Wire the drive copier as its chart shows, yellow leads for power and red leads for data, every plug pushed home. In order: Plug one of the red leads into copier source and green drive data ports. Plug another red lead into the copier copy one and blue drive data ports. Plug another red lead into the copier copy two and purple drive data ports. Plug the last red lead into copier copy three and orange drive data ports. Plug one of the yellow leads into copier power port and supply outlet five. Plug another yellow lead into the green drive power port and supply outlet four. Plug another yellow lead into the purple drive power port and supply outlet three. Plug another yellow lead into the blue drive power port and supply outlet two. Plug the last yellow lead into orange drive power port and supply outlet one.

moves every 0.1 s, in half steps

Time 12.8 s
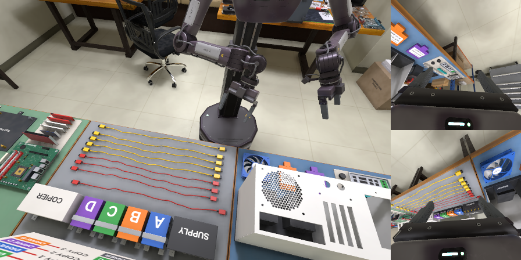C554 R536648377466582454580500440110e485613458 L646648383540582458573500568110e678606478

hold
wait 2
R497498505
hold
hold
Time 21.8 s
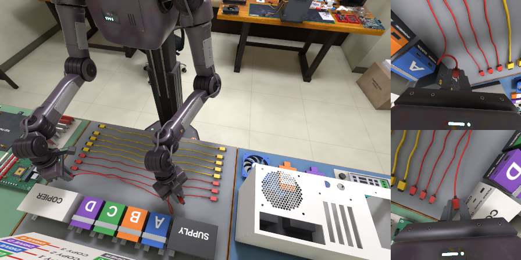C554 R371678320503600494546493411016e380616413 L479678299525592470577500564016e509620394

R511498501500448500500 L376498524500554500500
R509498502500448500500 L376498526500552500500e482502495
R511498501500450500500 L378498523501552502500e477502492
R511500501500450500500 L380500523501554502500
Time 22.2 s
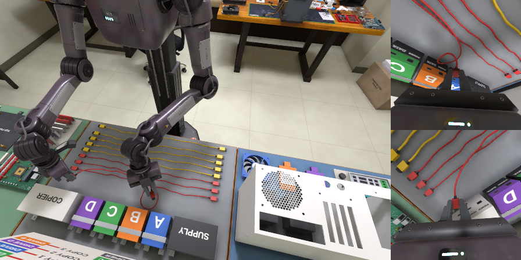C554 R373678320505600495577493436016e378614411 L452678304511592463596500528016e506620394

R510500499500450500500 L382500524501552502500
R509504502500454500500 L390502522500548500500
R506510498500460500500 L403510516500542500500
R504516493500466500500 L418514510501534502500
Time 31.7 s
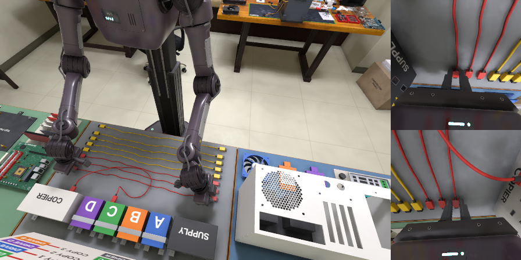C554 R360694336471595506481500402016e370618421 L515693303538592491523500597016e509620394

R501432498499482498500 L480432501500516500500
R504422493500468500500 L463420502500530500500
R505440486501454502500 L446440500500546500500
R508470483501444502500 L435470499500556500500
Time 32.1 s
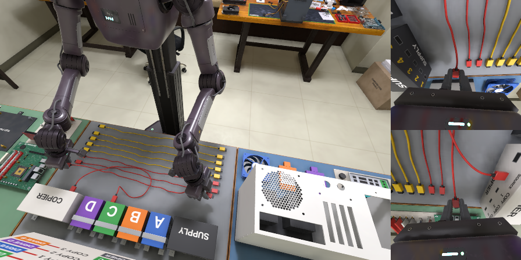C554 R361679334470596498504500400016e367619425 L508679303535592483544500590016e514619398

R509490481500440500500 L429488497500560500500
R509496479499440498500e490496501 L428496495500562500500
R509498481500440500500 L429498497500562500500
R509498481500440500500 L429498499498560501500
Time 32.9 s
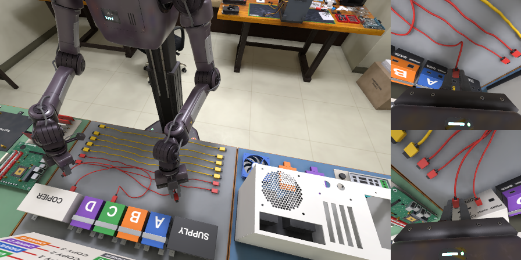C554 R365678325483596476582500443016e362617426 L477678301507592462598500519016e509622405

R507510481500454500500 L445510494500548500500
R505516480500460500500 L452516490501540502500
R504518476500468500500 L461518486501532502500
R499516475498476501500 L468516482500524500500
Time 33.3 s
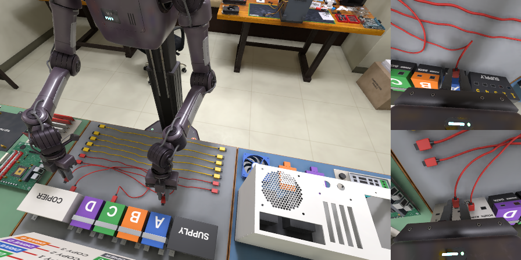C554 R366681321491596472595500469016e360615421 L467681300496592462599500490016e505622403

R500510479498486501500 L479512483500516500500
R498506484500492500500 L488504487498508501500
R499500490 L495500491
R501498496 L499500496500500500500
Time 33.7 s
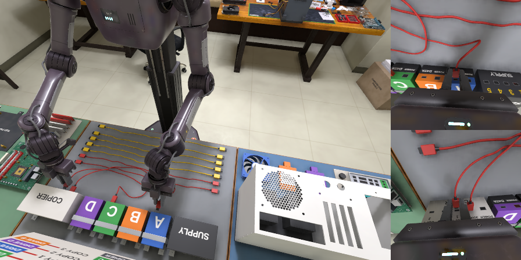C554 R366684316494596471598500479016e360613417 L462684295492592462598500479016e503622399

hold
hold
hold
R498498499 L499496496
R496498493 L500496492
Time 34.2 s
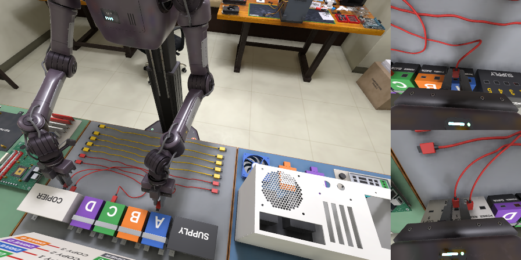C554 R366684315493595471598500479016e360612416 L462684295492592462598500479016e503622398

R497498490 L500498492
R499498490 L497500490
R498498486 L497498488
R497498482 L496496485
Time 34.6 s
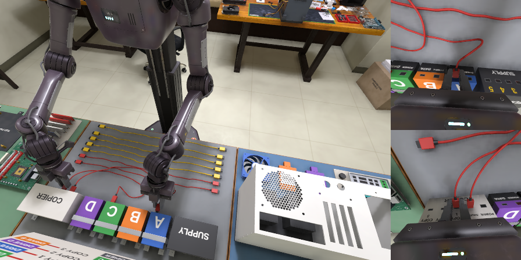C554 R365684313493596472598501479016e360611413 L462684293492592462598500479016e501621396

R496498478 L497498480
R496498476 L494498477
R496498478496500499500
hold
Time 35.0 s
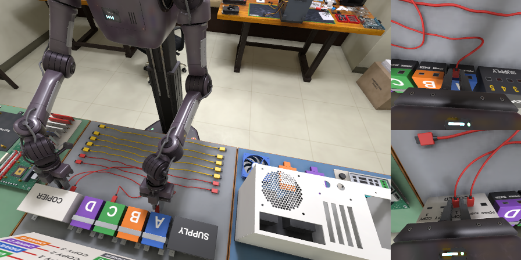C554 R365684312493596473598501480016e361610411 L462684291493593463598500479016e500621393

hold
R498498494 L499498496
R501498502496500499510 L499498502496500501510
R501498502496500499505 L499496502498500501505
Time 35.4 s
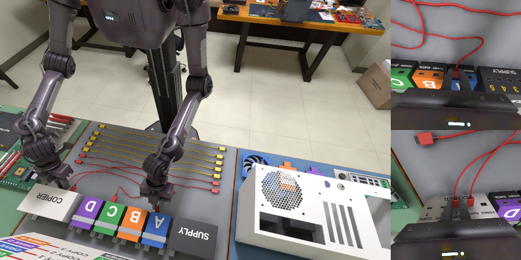C554 R365684312494596472598500480016e361611412 L462684291493592463598500479016e501621394

hold
R501498502
L501498504
hold
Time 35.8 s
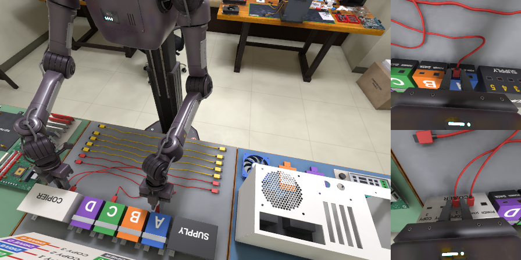C554 R365684311494595470598500479021e360611413 L461684291492592462598500479021e501621394

R501494504 L503496503
R501488502 L501488502
R501478502500502500500e496496493 L503478503
R500466508500510500500 L512466507500490500500
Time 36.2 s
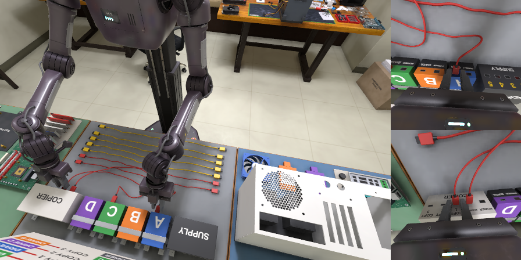C554 R365680312493595470598500478021e360611413 L462680291493592462598500480021e501621395

R498458517500522500504 L526458512500478500504
R496468532500538500500 L547468518498462501500
R497482540500550500500 L563484526500450500500
R495494543502556499500 L570494528500444500500
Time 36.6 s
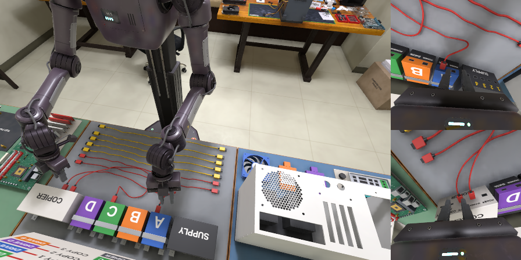C554 R364675319485595474586500449025e362615419 L473675296504592462599500512025e505622400

R495498543502560499500 L573498525500440500500
R495500543500560500500 L574500527500440500500
R494500545500558500500 L574498527499440498500
R494498545500558500500 L573500530499440498500
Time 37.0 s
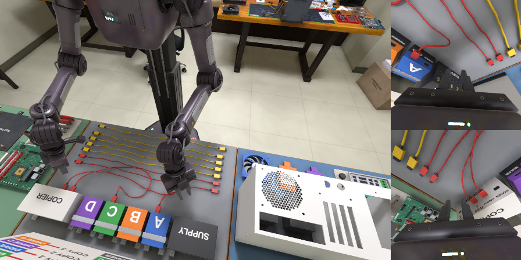C554 R363675328476596484555500416025e365618425 L490675301521592467584500555025e512621403

R496500545500560500500 L572500528500442500500
R494504545501560502500 L572504528500442500500
R494510545501558502500 L572510528500440500500
R493526543500556500500 L572526528502442499500
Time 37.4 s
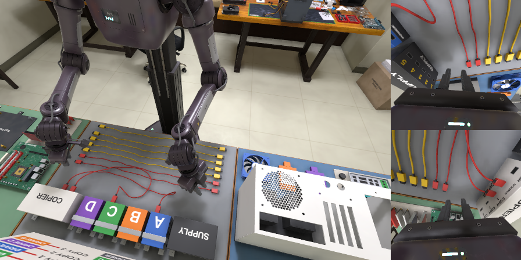C554 R362677337471596496512500401025e366619429 L506677307533592480551501586025e516620403

R495542541500554500500 L567542525501446498500
R495546535500544500500 L553544521499456498500
R497540526500532500500 L538538517500468500500
R498526515500518500500 L522524511500482500500
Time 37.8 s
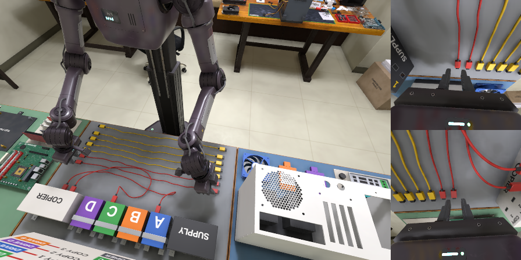C554 R361686344471596506482500402025e367620430 L517686311538592491523500597025e514620402

R500510506500508500500 L510510506499492498500
R499500502
L501498502500500500500
L499498502
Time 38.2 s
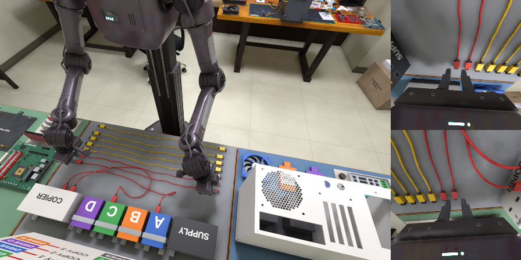C554 R361687344471596506480500402025e367620430 L517687311538592492521500598025e514620401

hold
hold
hold
R501512504 L499510502
R501526504500498500500 L499522502500502500500
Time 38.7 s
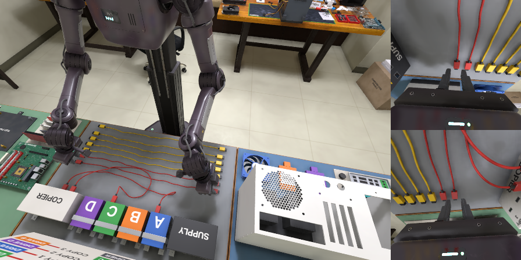C554 R361688344471596506480500402025e367620430 L517688311538592492521500598025e513620401

R503530503 L499528502e493502496
R501528502498498501500 L499528502
R501522502 L501522502
R501514504500500500475 L499512502498500501475
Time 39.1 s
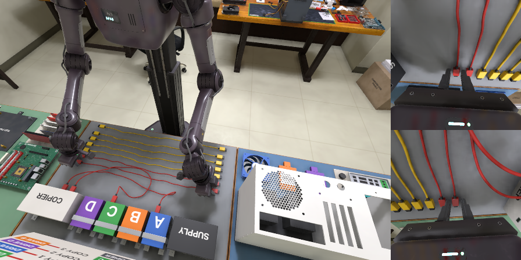C554 R361694344471595505481500402025e368620429 L517694311538592492522500598025e512621401

R501506504 L499504504
hold
hold
hold
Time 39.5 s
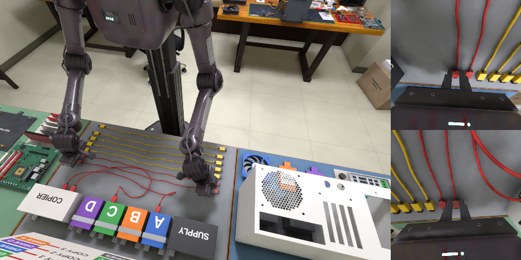C554 R362695345471596506481500402016e368620429 L517695311538592491522500598016e512621401

hold
hold
hold
R498480501500498500500 L496480501500502500500
R498456501500496500500 L490456501500504500500
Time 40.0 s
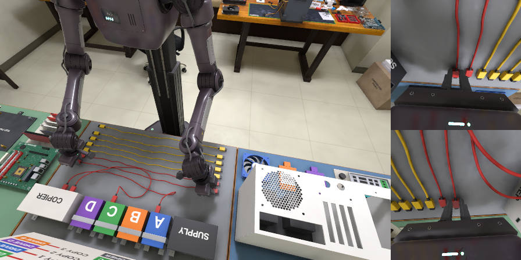C554 R361692344471596505482500402016e368620430 L516692311538592491523500597016e512621401

R499432496500486500500 L466432503500514500500
R499420490500476500500 L433420506500524500500
R496440485500466500500 L404440506500534500500
R495470481500458500500 L385470505502544499500
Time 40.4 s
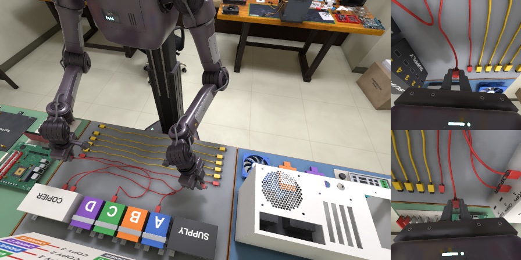C554 R361679342470596500499500400016e366620432 L503679312536592484539501592016e518619402

R496490478500454500500 L374490503502546499500
R496498478500452500500 L374496503500546500500
R496500478500454500500 L375498505498548501500
R497498480500454500500e490494492 L375498505499548502500
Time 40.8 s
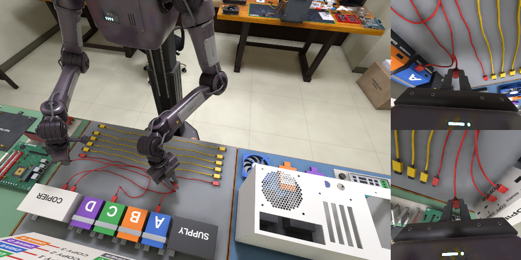C554 R360678337472595490534500406016e364620432 L476678312529592473569500572016e515619398

R497498480500454500500 L375498505501546502500
R496498478499454498500 L373498506501546502500
R496498478499454498500 L374498503501548502500
R498498478500454500500 L377498505500548500500
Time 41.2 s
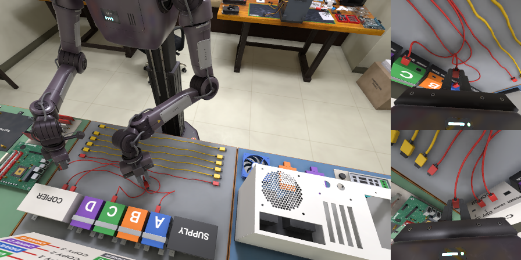C554 R359678331478596480568500427016e362619431 L445678313515592464592500539016e506620392

R499498480500454500500 L377498505498546501500
R497498480500454500500 L377498505501546502500
R497500480498456501500 L381500506501544502500
R497504480498458501500 L390504505501542502500
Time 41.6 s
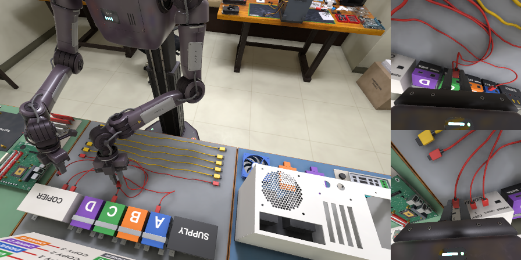C554 R359679326486595473589500454016e360617428 L418678314503592461600500506016e493619387

R499510480500464500500 L403510502501538502500
R499516480500470500500 L418514496501532502500e444484478
R497518476500476500500 L435516489501524502500
R495516474500482500500 L452516484501518502500
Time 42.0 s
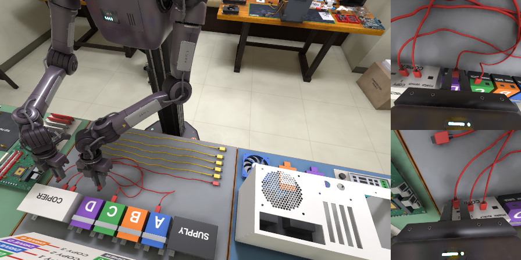C554 R357682321492595471597500475016e357615423 L400682313494592462599500484016e480616383

R498510478500488500500 L469512486498512501500
R500504484500494500500 L482506488498506501500
R501500489 L493500491
L501498496
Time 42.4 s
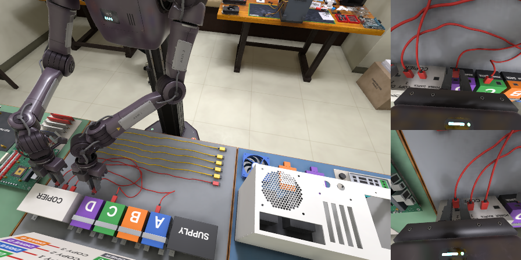C554 R357684317494596471598500479016e357612419 L396684310492592462598500479016e475614381

R502498499
L502496499
L502498499
hold
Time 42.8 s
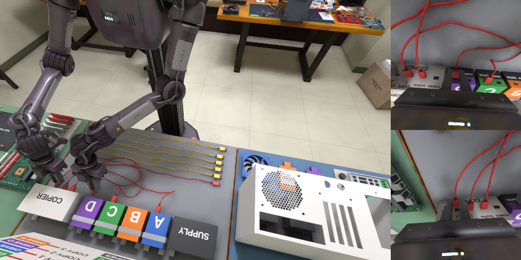C554 R357684317494596471598500479016e357612418 L396684309492592462598500479016e474613381

hold
hold
R505496503 L504498501
L506498500
hold
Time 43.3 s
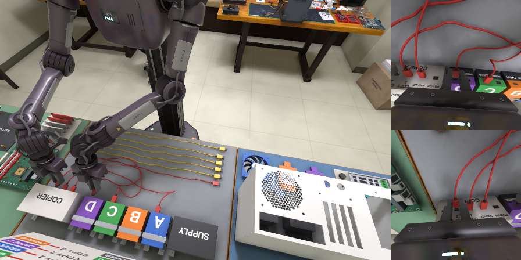C554 R357684317494596471598500479016e357612419 L397684309492592462598500479016e475613381

R502498501
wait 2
R501496498 L501498498
R501496496 L500498494
R500498492 L500498492
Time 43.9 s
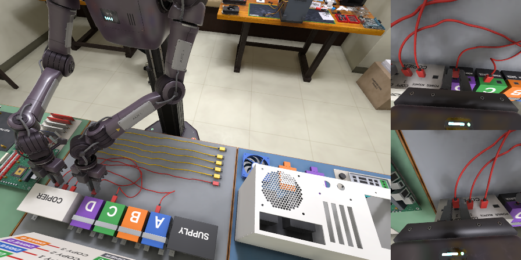C554 R357684316494596471598500479016e357612418 L396684308492592462598500479016e474613380

R499498490 L499498490
R499498488 L499498488
R498496484498500501500 L498496484
R499496480 L499496482
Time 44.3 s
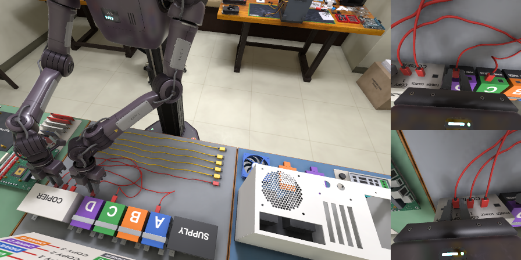C554 R357684315494596472598500479016e358611415 L396684307492592463598500479016e472611379

R497496476 L498496478499500502500
hold
hold
L499498488
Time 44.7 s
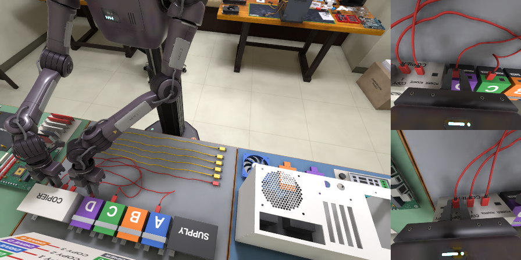C554 R356684314494596473598500479016e358610413 L396684305492593463598500479016e470610378

hold
hold
R502496493 L501496496
R502496501496500499510 L502496501496500501510
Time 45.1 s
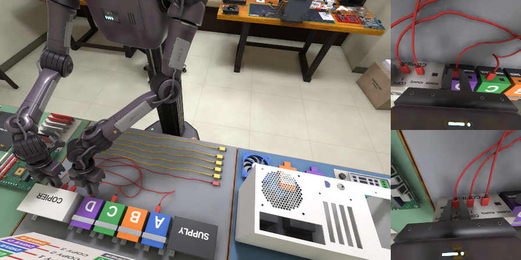C554 R356684314494596472598500479016e358610413 L396684305492593463598500479016e471611378

R502496501496500499505 L502496501498500501505
R504496501498500501500 L502496501
hold
hold
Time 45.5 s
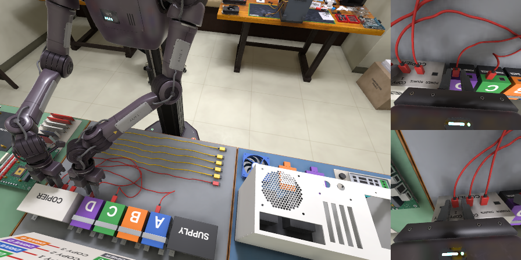C554 R357684313494596471598500479023e358611414 L396683305492592463598500479021e471611378

R501498504
R501496504
R501488504 L503488503
R501476504e495496495 L507478502498498501500
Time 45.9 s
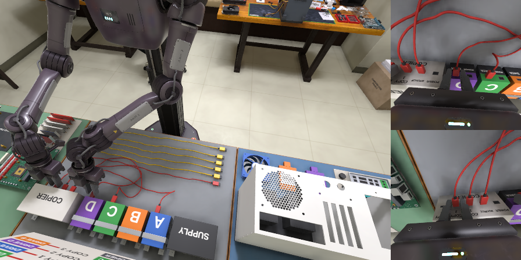C554 R356682314494596471598500479021e357611415 L396682305492592462598500479021e472612379

R504464507500508500500e496500501 L526466503498492501500
R506456515500518500504 L549458505500484500504
R507466527500530500500 L582466511500470500500
R508482535500538500500 L609484513500460500500
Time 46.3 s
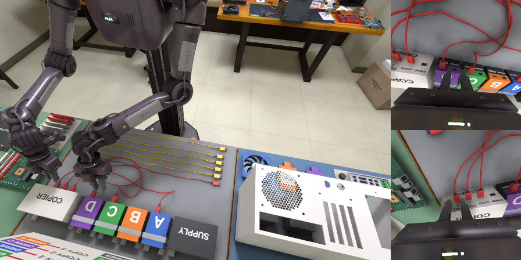C554 R357675317490595472594500466021e358613419 L406675306497592461600500492021e481616381

R509494541500544500500 L625496516500456500500
R509498541500546500500 L628498514500454500500
R509498539500546500500 L628500514500452500500
R509498539500546500500 L629502516500452500500
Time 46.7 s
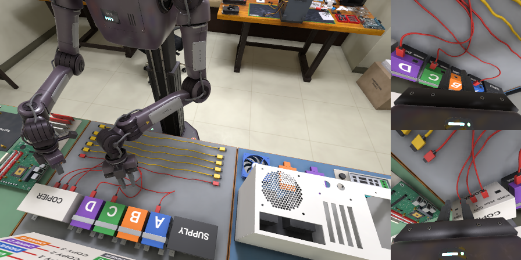C554 R359675326481596478574499433025e362618426 L437674310511592463595501530025e498619388

R507500542500546500500 L629502516499454498500
R507500542501544502500 L629500516501454498500
R507500542501544502500 L627500515502452499500
R507500542500546500500 L627500515500452500500
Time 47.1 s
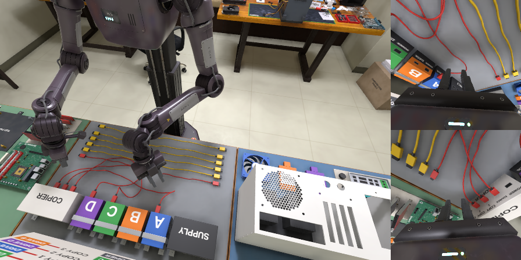C554 R360675335474595486547500412025e364620432 L465675313523592469579501562025e511620395

R507498540500546500500 L627500515499454498500
R507500542500546500500 L627500517499454498500
R505504542500546500500 L627504517499454498500
R505510542500544500500 L625510516500454500500
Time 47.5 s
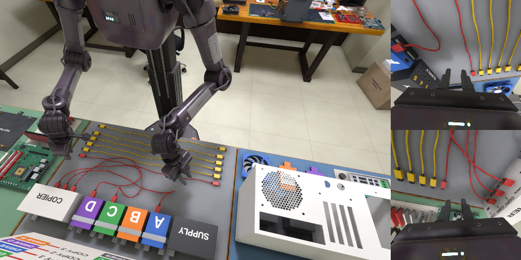C554 R362675344471596496513500401025e365621436 L493675316533592479552501585025e520619403

R506526538500544500500 L620526515500456500500
R506542536500542500500 L614542516501458498500
R505546532502534499500 L593548514501466498500
R503540524500524500500 L569542510499474498500
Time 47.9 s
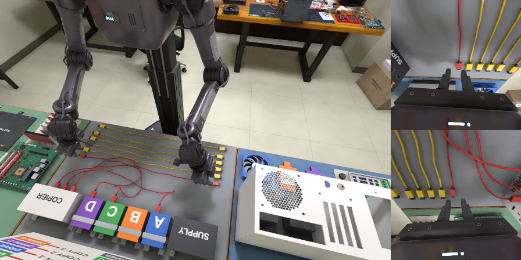C554 R363684351471596505484500401025e366621438 L516684319537592490526500597025e519620408

R502526514500514500500 L537526506499484498500
R500510508500506500500 L516508504
R501502502
R499500502
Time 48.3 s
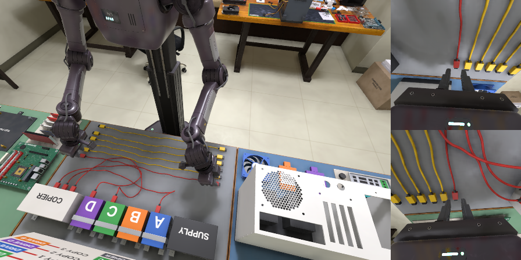C554 R364687352471596506480500402025e366622438 L519687319538592492521500598025e517620409

hold
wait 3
L498500501
R496500501 L496500501
hold
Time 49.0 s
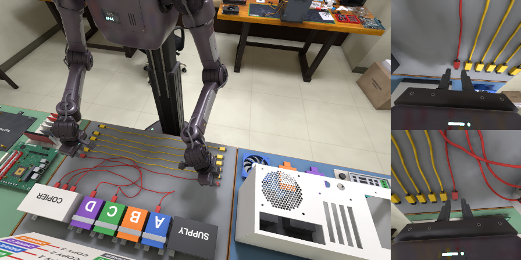C554 R363687352471596506480500402025e366622438 L519687319538592492521500598025e517620409

hold
hold
R501512502 L499510502
R499524502 L499522502
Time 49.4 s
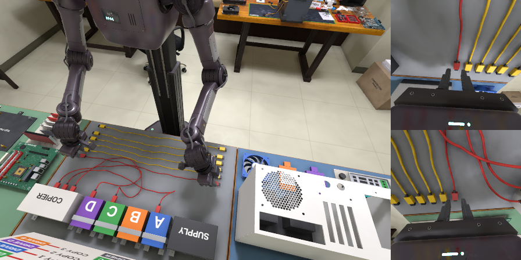C554 R363689352471596506480500402025e366622438 L519689319538592492521500598025e517621408

R498530501 L498528501e489502499
R498528501 L498528501e491502498
R501522504 L499522502
R502514506500498500475 L499512504500500500475
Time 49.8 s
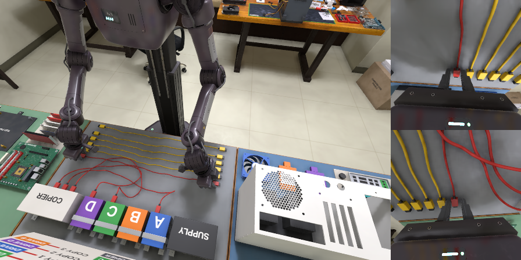C554 R363695352471596506480500402025e367621437 L518695319539592492521500598025e515621408

L499504504
R499502502
hold
hold
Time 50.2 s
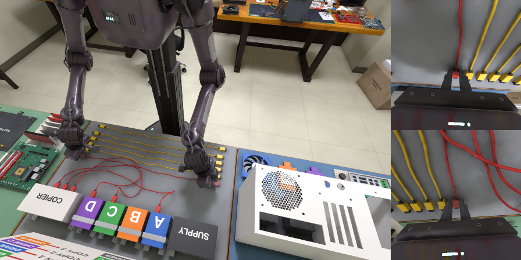C554 R363695352471596506481500402016e367621437 L518695319538592492521500598016e515621408

hold
hold
R501498502
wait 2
R499480502 L498480501498502501500
R498456499500496500500 L492456500498506501500
